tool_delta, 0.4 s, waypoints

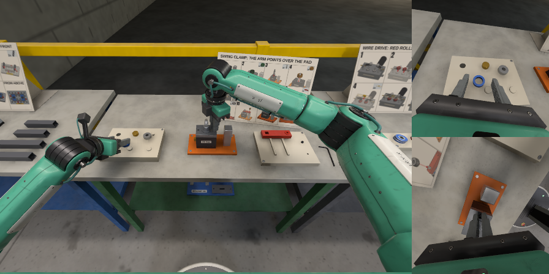R 33 448 484, 0 100 0, 52 0 -86, 8. L -326 478 442, 13 60 79, 99 0 -16, 54. Base. Head 0 46. Camera 1374, 0 72 69, 100 0 0

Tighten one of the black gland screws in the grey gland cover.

R500500501500499581492 L500500500 B500500500
